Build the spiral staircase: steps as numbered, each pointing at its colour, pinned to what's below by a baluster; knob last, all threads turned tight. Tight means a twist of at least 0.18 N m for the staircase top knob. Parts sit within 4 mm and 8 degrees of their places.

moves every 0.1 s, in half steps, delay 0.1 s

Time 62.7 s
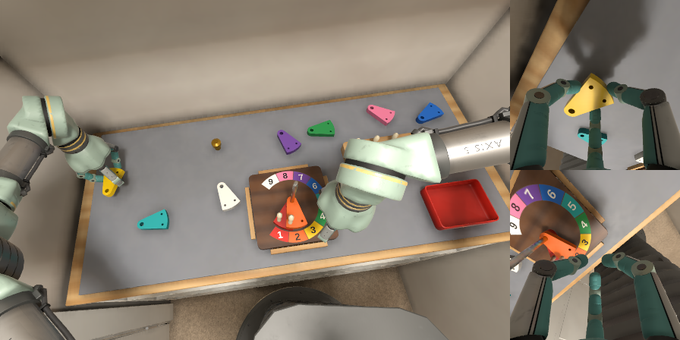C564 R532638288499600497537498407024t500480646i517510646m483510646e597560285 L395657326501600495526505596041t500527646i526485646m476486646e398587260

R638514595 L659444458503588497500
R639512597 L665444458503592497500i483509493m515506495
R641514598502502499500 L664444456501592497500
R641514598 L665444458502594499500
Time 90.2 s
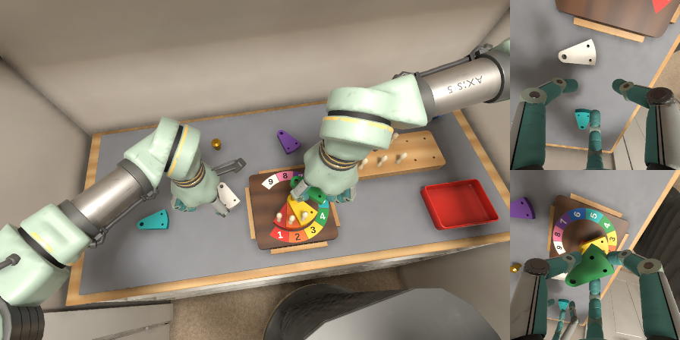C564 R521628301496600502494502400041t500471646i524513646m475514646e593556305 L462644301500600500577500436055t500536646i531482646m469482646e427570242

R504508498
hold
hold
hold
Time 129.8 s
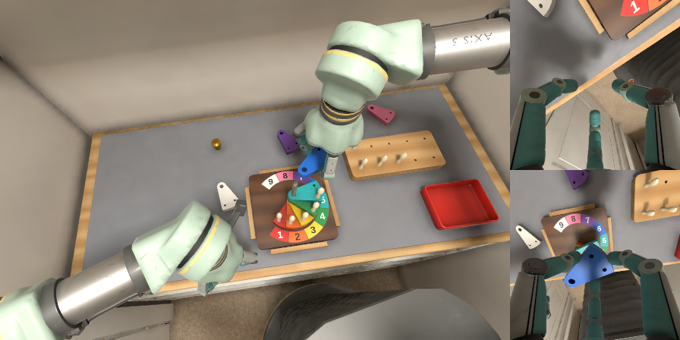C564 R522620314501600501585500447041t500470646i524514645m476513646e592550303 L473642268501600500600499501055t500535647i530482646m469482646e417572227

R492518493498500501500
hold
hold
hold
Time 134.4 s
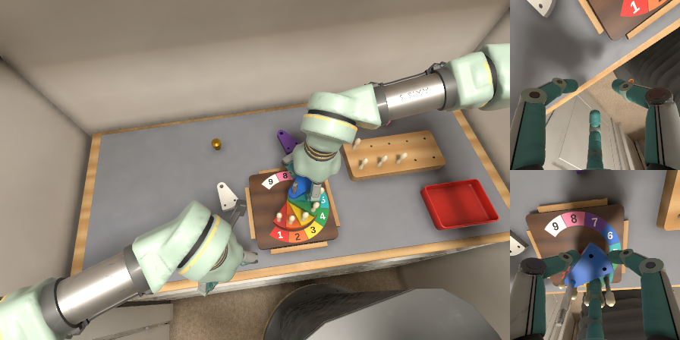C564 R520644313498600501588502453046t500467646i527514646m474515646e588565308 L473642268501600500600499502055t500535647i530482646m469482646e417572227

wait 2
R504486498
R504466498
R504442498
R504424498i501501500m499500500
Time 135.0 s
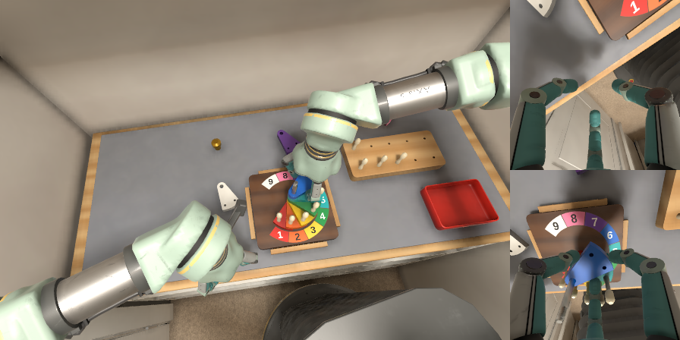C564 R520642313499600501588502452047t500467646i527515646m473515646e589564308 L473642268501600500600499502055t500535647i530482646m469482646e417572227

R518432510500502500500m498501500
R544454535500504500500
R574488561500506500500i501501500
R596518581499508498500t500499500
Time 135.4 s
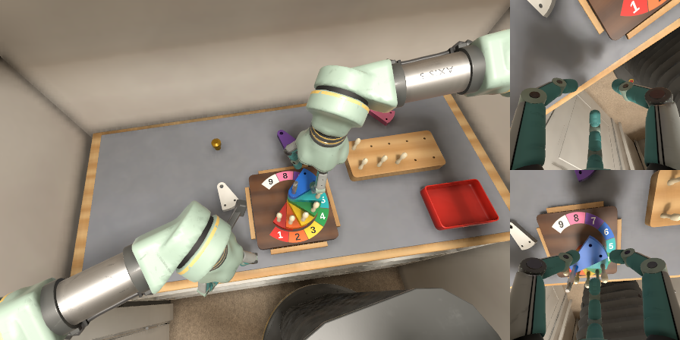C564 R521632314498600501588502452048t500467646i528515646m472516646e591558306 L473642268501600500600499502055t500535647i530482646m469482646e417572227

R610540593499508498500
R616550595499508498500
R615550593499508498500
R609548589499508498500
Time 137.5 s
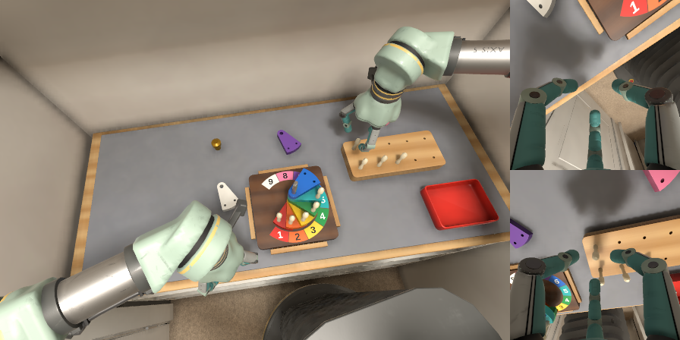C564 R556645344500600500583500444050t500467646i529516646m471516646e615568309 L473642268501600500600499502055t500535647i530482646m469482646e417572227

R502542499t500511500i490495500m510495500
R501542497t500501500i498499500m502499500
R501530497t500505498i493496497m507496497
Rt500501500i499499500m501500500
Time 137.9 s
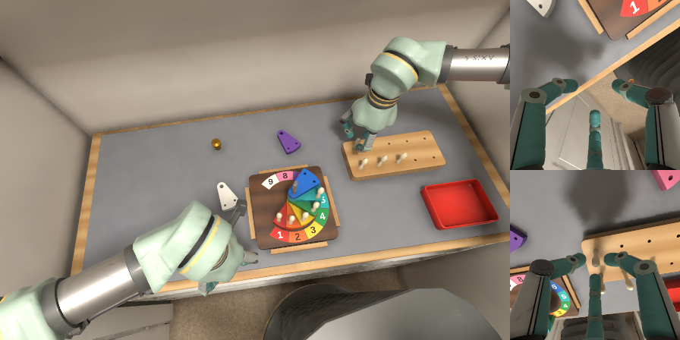C564 R556651344500600500583500444030t500477646i520512646m480511646e615572310 L473642268501600500600499502055t500535647i530482646m469482646e417572227

Rt500506499i493496498m507496498
Rt500508497i490494495m510494495
Rt500501501i500500501m500500501
Rt500500501i500500501m500500501
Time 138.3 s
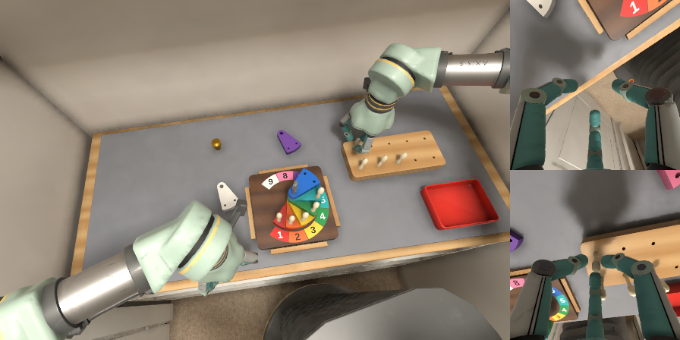C564 R556653344500600500583500444017t500482645i514508644m486508644e615573310 L473642268501600500600499502055t500535647i530482646m469482646e417572227

Rt500503499i496498499m503498499
Rt500498501i503502502m497502502
Rt500502501i499500502m500500502
Ri501500503m499500503
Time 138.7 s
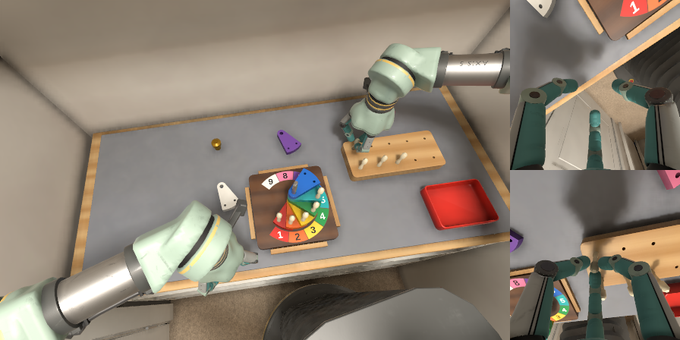C564 R556653344500600500583500444013t500484645i511507644m488507644e615573310 L473642268501600500600499502055t500535647i530482646m469482646e417572227

Rt500503501i498498501m502498501
Rt500504500i496497500m504497500
Rt500505500i495497500m505497500
Rt500505500i495498500m505498500
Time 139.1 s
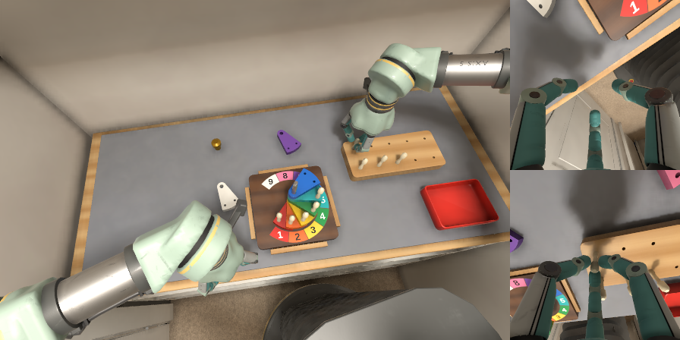C564 R556653344500600500583500444012t500485647i512507647m488507647e615573310 L473642268501600500600499502055t500535647i530482646m469482646e417572227

Rt500502499i496498498m503498498
Rt500506496i490494494m509495494
Rt500511493i485491489m515491489
Rt500513493i484491489m516491489
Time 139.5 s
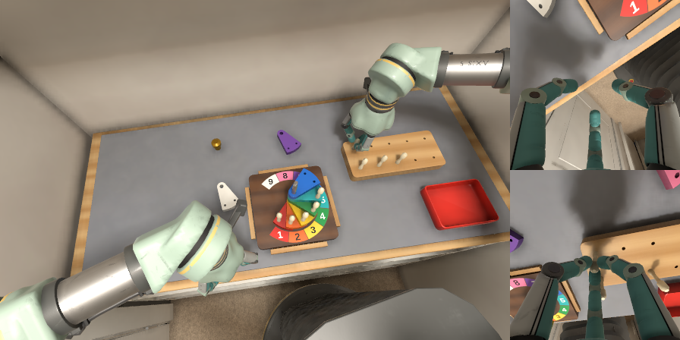C564 R556653344500600500583500444009t500487647i510506647m489506647e615573310 L473642268501600500600499502055t500535647i530482646m469482646e417572227

Rt500512494
Rm515492491
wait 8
R501486497
R501466497
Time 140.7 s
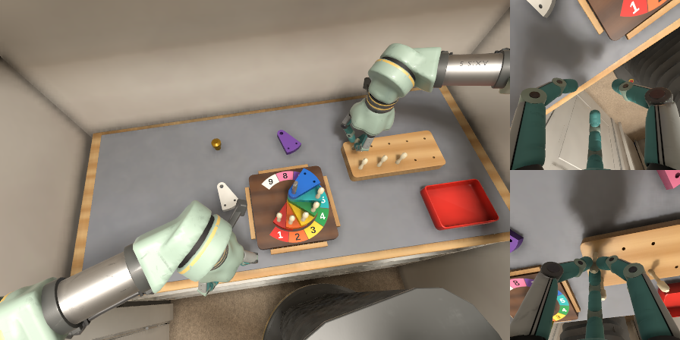C564 R556653344500600500583500444007t500488646i509505646m490505646e615573310 L473642268501600500600499502055t500535647i530482646m469482646e417572227

R501442497
R501428497
R489420485500508500500
R468420464500518500500
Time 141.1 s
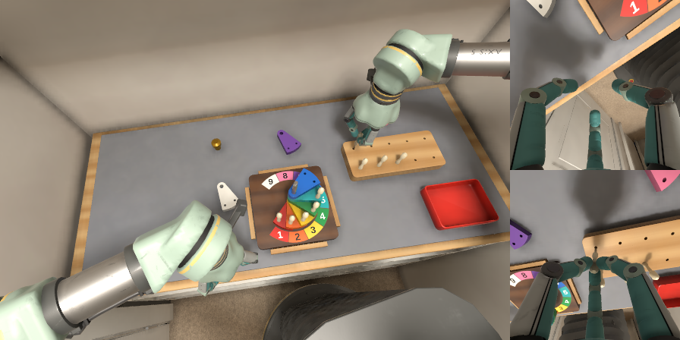C564 R556645344500600500583500444007t500488646i509505646m490505646e615569309 L473642268501600500600499502055t500535647i530482646m469482646e417572227

R438422436500532500500
R414428412500544500500
R396432398500552500500e428452487
R390434390500556500500
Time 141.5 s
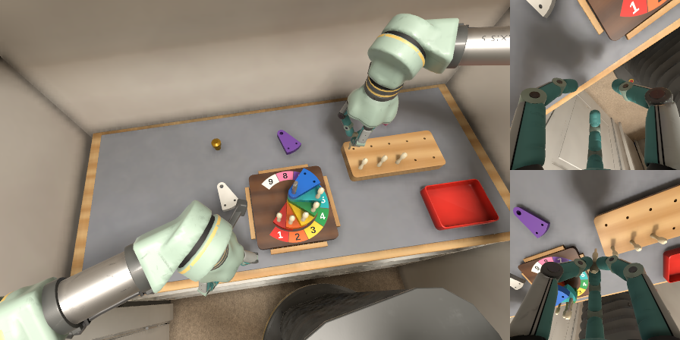C564 R546633334500600500572500430007t500488646i509505646m490505646e611562308 L473642268500600500600500502055t500535647i530482646m469482646e417572227

R390438390498558501500
R394444392498556501500i486490490m514491491
R413466410498548501500
R442500436500532500500
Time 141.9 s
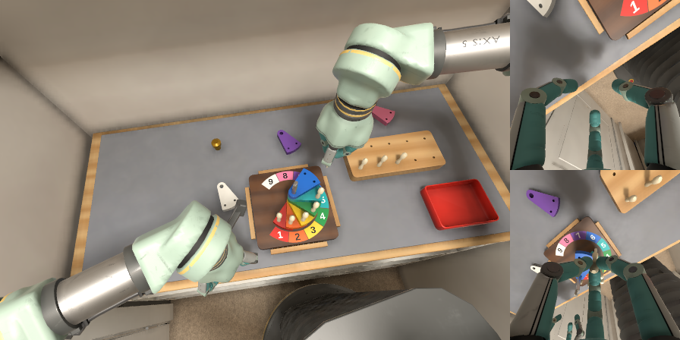C564 R528624317500600500547500412007t500488646i509505646m490505646e599554305 L473642268501600500600499501055t500535647i530482646m469482646e417573227

R471520465500518500500
R491522484
hold
hold
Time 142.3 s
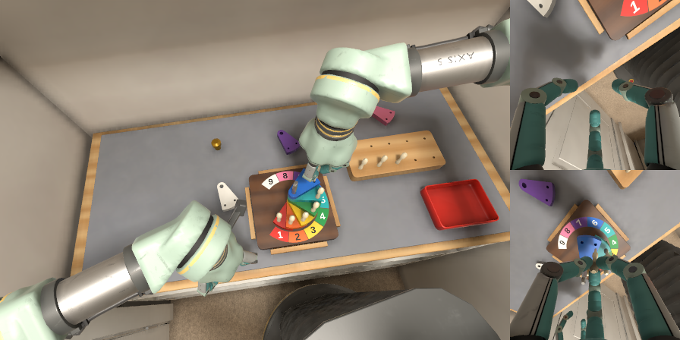C564 R522626311500600500537500407007t500487646i509505646m490505646e591554304 L473642268501600500600499502055t500535647i530482646m469482646e417573227

R502498499
hold
hold
R504500500500500504500
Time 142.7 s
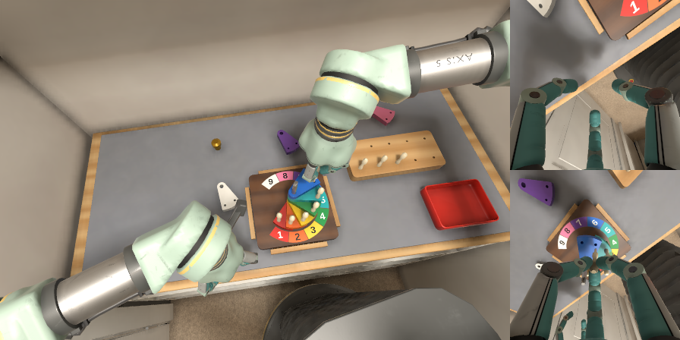C564 R522626311500600500537500407007t500487646i509505646m490505646e591554304 L473642268501600500600499502055t500535647i530482646m469482646e417573227

R508504503501500506500
R511506504502500508500
R512506503502500508500
R509508500
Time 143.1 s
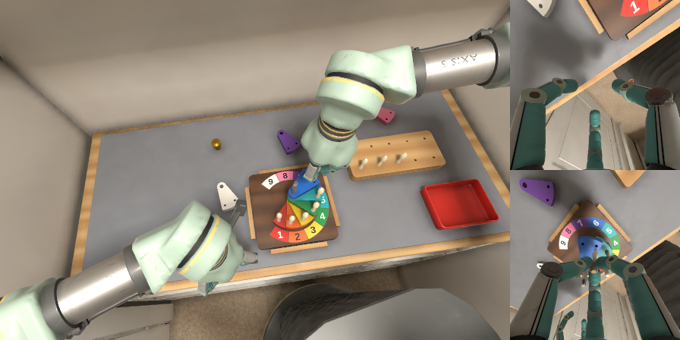C564 R523627312497600501537502407007t500487646i509505646m490505646e593555305 L473642268501600500600499502055t500535647i530482646m469482646e417573227

R506510499
R504512498
R504512498
R503510497
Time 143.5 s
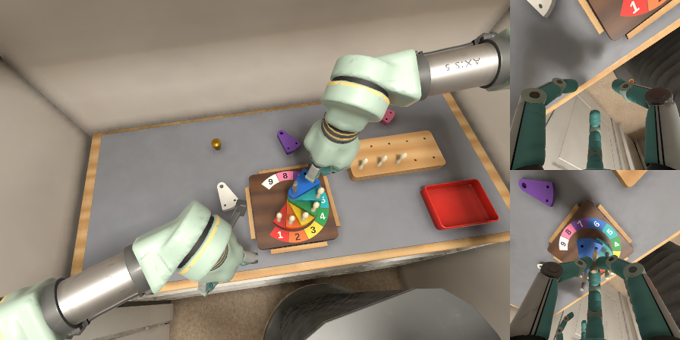C564 R523629312495600501537502407007t500487646i509505646m490505646e595557306 L473642268501600500600499501055t500535647i530482646m469482646e417573227

R504510494
R506510493
R506512493
R505512496
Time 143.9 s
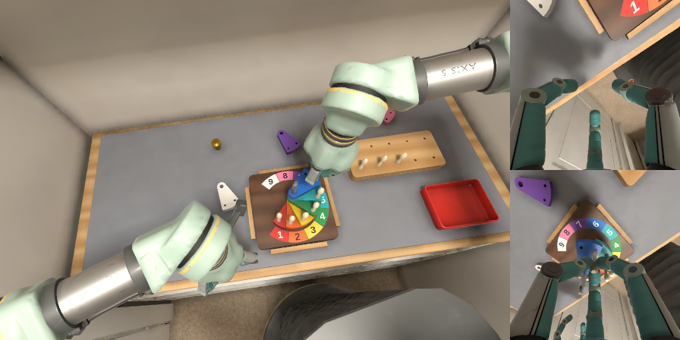C564 R523631311495600501537502407007t500487646i509505646m490505646e595558306 L473642268501600500600499502055t500535647i530482646m469482646e417573227

R503512497
R503512497
R503512497
R503508497
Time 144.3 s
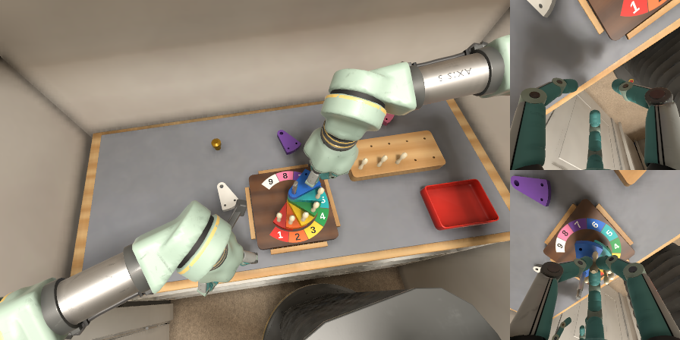C564 R524633311495600501537502407007t500487646i509505646m490505646e595559307 L473642268501600500600499502055t500535647i530482646m469482646e417573227

hold
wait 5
R504498498
hold
hold
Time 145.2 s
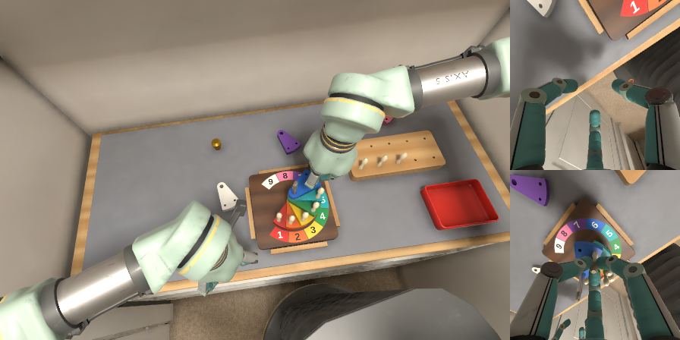C564 R524634311495600501537502407007t500487646i509505646m490505646e595560307 L473642268501600500600499502055t500535647i530482646m469482646e417573227

Rt500506497i493495496m507495496
Rt500499500i499500500m501500500
Rt500498500i501501500m499501500
Rt500498500i502501500m498501500
Rt500497499i503502499m497502499
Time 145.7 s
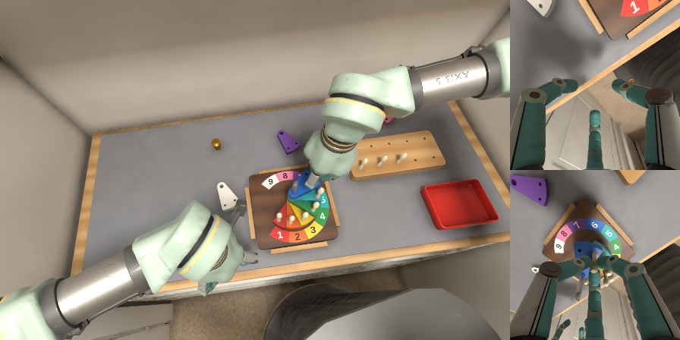C564 R524634311495600501537502407011t500485646i511506647m489506646e595560307 L473642268501600500600499502055t500535647i530482646m469482646e417573227

Rt500492500i508505500m492505500
Rt500484500i515509500m486509500
Rt500482501i517510501m483510501
Ri513508500
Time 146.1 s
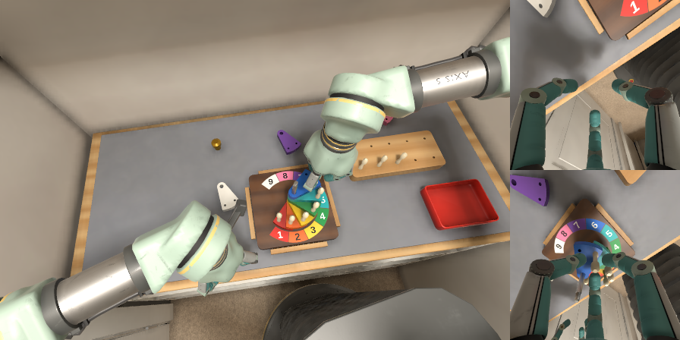C564 R524634311495600501537502407033t500474646i521511646m480512646e595560307 L473642268501600500600499502055t500535647i530482646m469482646e417573227

hold
hold
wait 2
R504496498
R504484498
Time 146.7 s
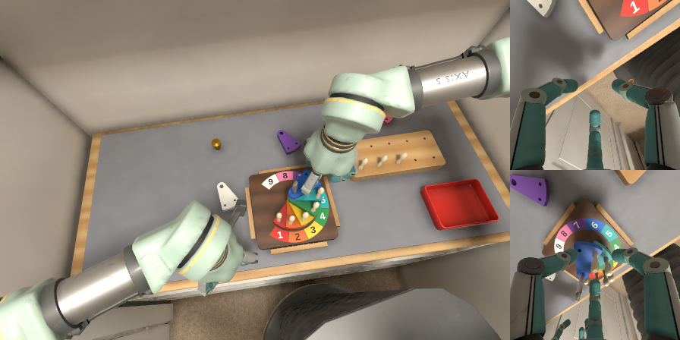C564 R524634311495600501537502407055t500464647i531518646m469517647e596560307 L473642268501600500600499502055t500535647i530482646m469482646e417573227

R504462498
R498460514500512500500
R490478542500534500500
R481518575497558499500
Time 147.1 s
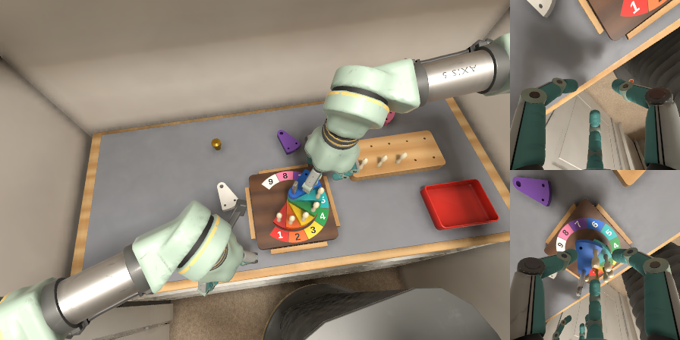C564 R524630311495600501536503407055t500464647i531518646m469517647e596558306 L473642268501600500600499502055t500535647i530482646m469482646e417573227

R474556602497578497500
R470586617497590497500
R469598624497596497500
R469600620498594496500
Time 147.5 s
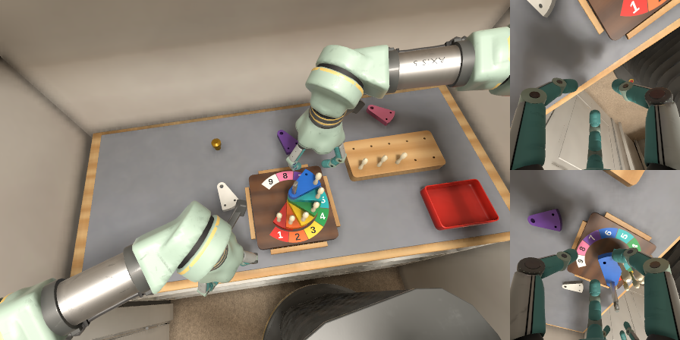C564 R520636325497600500500500400055t500464647i531518646m469517647e589564308 L473642268501600500600499502055t500535647i530482646m469482646e417573227

R472594612498588496500
R476584597501576497500
R480566577501562497500
R487546554502544499500
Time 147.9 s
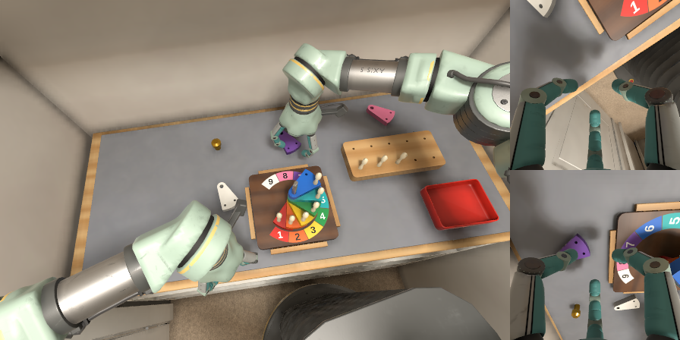C564 R515652344499600499453499412055t500464647i531518646m469517647e575579308 L473642268501600500600499502055t500535647i530482646m469482646e417573227

R494524529502526499500
hold
hold
hold
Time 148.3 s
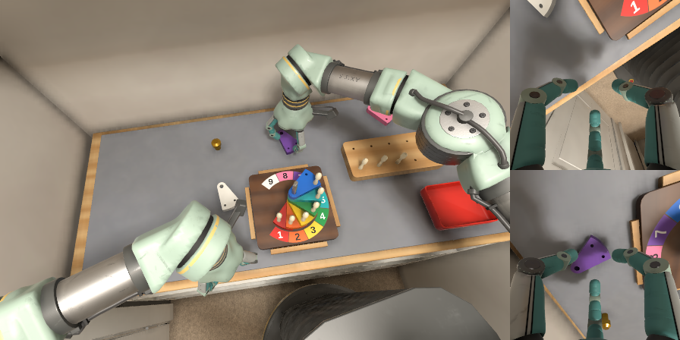C564 R513658351500600500436500423055t500464647i531518646m469517647e566587306 L473642268501600500600499502055t500535647i530482646m469482646e417572227

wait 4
R505498496
hold
hold
R505514496
R504532494
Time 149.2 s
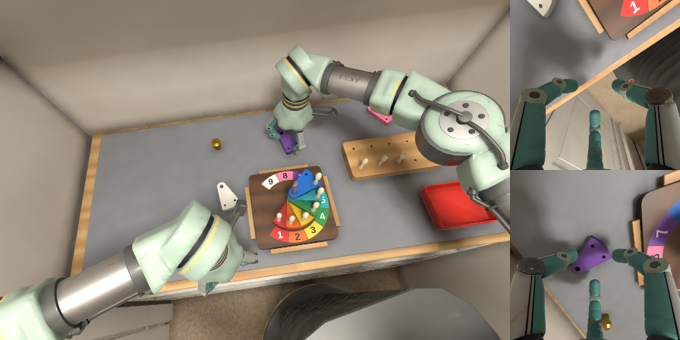C564 R513658351500600500436500423055t500464647i531518646m469517647e566587306 L473642268501600500600499502055t500535647i530482646m469482646e417573227

R504546494
R505546496
R505532496
hold
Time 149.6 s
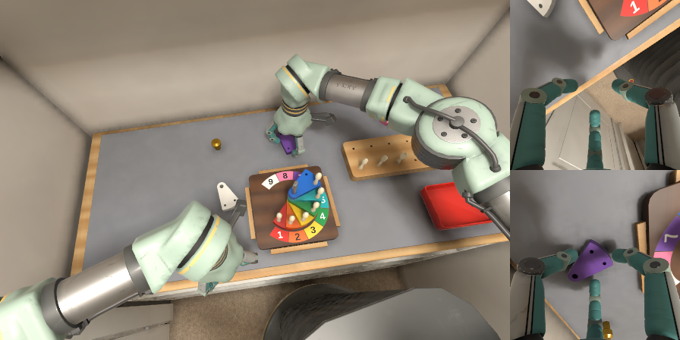C564 R513664351500600500436500423055t500464647i531518646m469517647e566591306 L473642268501600500600499502055t500535647i530482646m469482646e417573227

hold
hold
hold
Rt500506500i496498500m505497500
hold
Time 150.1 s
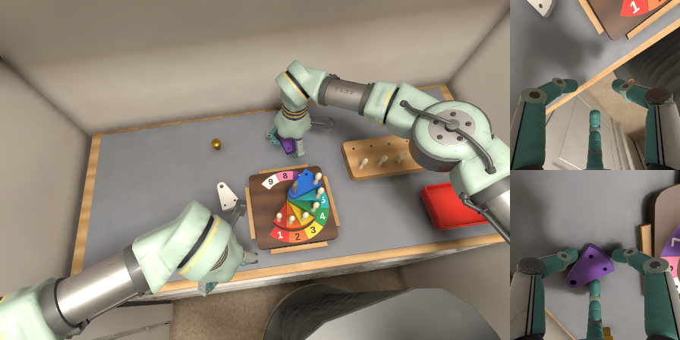C564 R513667351500600500436500423055t500464647i531518646m469517647e566592306 L473642268501600500600499502055t500535647i530482646m469482646e417573227

Rt500506500
Rt500506500i496498501m505497500
Rt500500499m501500500
Ri496497500
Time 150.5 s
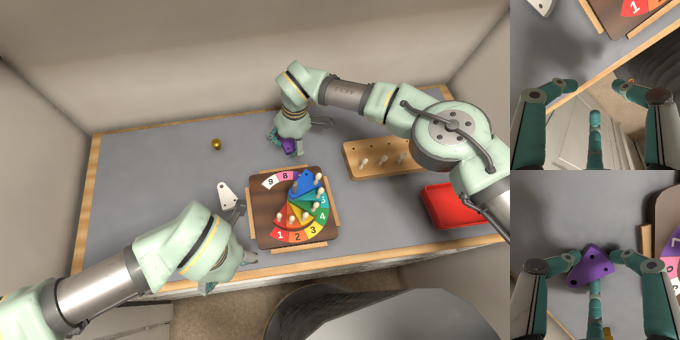C564 R513667351500600500436500423045t500470647i527516647m473516647e566592306 L473642268501600500600499502055t500535647i530482646m469482646e417573227

Rt500505498i496497498m506496498
Rt500512497i491494496m512492495
Rt500517495i486492493m518489492
Ri485491493m517489492
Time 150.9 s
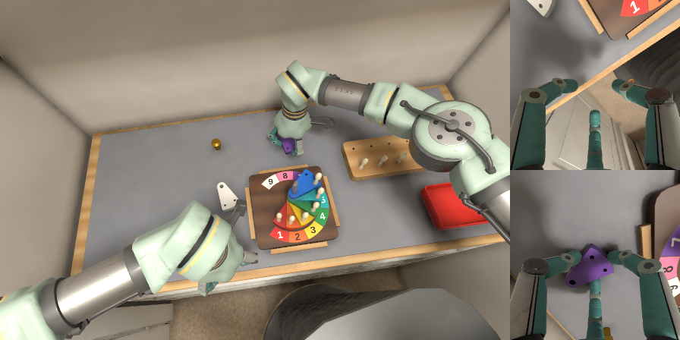C564 R513667351500600500436500423042t500471646i525514646m475515647e566592306 L473642268501600500600499502055t500535647i530482646m469482646e417573227

Rm516488493
hold
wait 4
R504484494500496500500
R505458491500490500500
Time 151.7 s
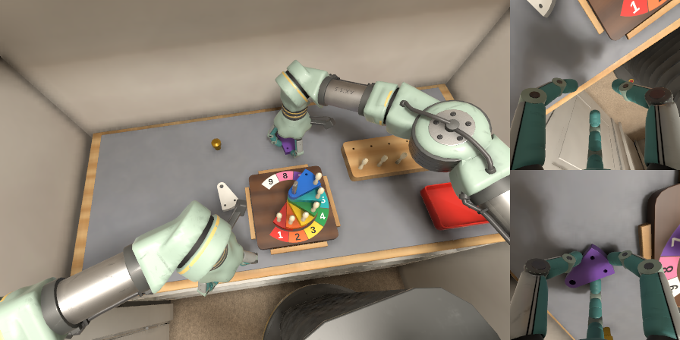C564 R513667351500600500436500423041t500472646i523515646m475515646e566592306 L473642268501600500600499502055t500535647i530482646m469482646e417573227

R505430478500466500500i487490494m516487493
R507410462501432502500
R507404442500402500500
R509404432500384500500
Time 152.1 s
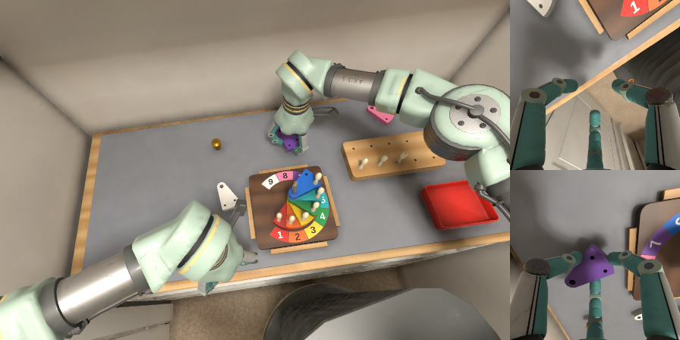C564 R513657348500600500455500411041t500472647i524514646m475515647e569585307 L473642268501600500600499502055t500535647i530482646m469482646e417573227

R509408428500376500500
R509412428500374500500
R509414428500372500500
R509414428500372500500m515486492
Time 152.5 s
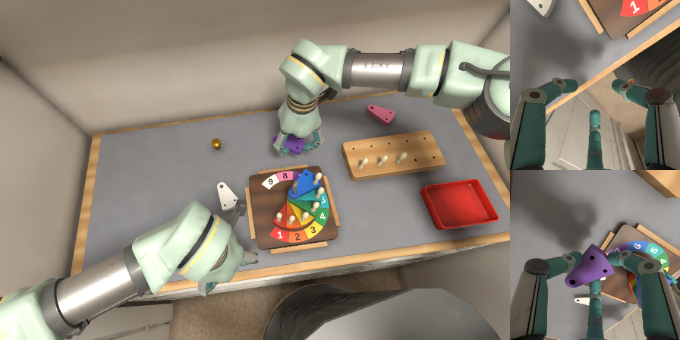C564 R514642337500600501520501402041t500472647i524514646m475515647e577572307 L473642268501600500600499501055t500535647i530482646m469482646e417573227

R509412428500372500500
R509412428499372498500
R509414428499372498500
R508420430499374498500
